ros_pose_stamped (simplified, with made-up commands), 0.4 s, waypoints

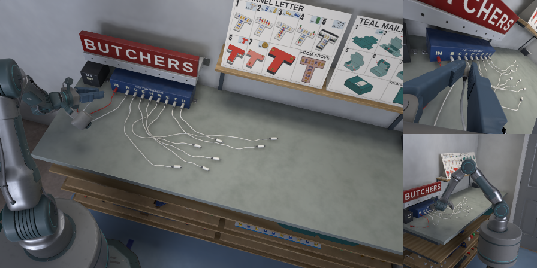R 633 -7 161, 64 -68 -37, -66 -73 19, 11. Base. Camera -260 -477 1255, 57 1 -82, 12 -99 7
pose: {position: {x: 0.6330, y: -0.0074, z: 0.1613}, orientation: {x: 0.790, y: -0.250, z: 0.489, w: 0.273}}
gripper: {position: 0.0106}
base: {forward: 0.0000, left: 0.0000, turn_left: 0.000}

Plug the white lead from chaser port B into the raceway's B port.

pose: {position: {x: 0.7318, y: 0.0745, z: 0.1731}, orientation: {x: 0.825, y: -0.094, z: 0.531, w: 0.166}}
gripper: {position: 0.0004}
